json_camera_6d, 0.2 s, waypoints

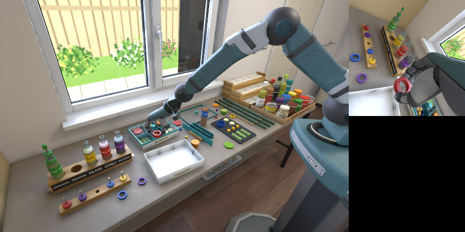R -79 76 807, -2 85 53, -97 -15 21, 32, tips 15 23 124, 21 71 125, 3 71 125. Base. Camera 1518, 2 -85 -53
{"arm": {"position": [-0.079, 0.076, 0.807], "rotation": [-0.259, 0.505, -0.823, -0.966, -0.150, 0.212], "gripper": 0.032, "thumb": [0.015, 0.023, 0.124], "index": [0.021, 0.071, 0.125], "middle": [0.003, 0.071, 0.125]}, "base": [0.000, 0.000, 0.000]}

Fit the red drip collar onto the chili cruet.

{"arm": {"position": [-0.079, 0.076, 0.807], "rotation": [-0.261, 0.507, -0.822, -0.965, -0.151, 0.213], "gripper": 0.017, "thumb": [0.016, 0.037, 0.120], "index": [0.020, 0.062, 0.123], "middle": [0.004, 0.066, 0.124]}, "base": [0.013, 0.000, 0.000]}
